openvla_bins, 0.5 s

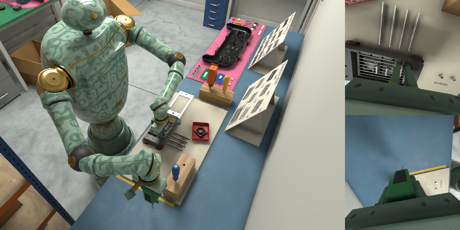R -79 286 900, -1 66 76, -88 -36 30, 42. L -56 103 1240, -1 66 75, -46 67 -58, 12. Base. Camera 1057, 1 -66 -75

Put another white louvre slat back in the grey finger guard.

128 128 128 128 128 128 73 141 124 112 128 128 128 28 128 128 128
